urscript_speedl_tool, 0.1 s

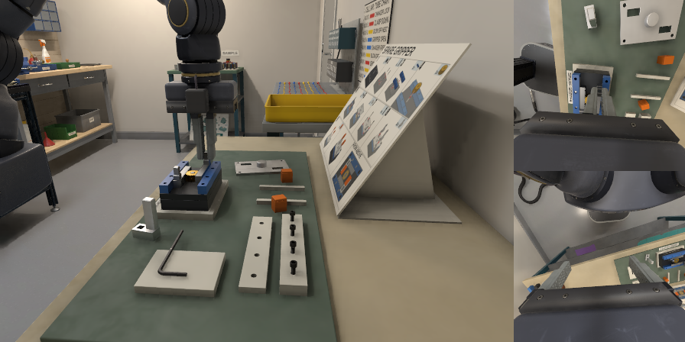R -372 -55 213, 0 100 0, 31 0 95, 110. L -92 175 557, 0 100 0, 100 0 -8, 7. Base. Camera 266, 0 36 93, 100 1 0

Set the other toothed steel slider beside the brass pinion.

speedl(in_tool([0.000, 0.000, 0.000, 0.00, 0.00, 0.00]), a=5) # right
rq_move(0) # right
speedl(in_tool([0.001, -0.001, 0.013, 0.00, 0.00, 0.00]), a=5) # left
rq_move(254) # left
set_base([0.000, 0.000, 0.00])
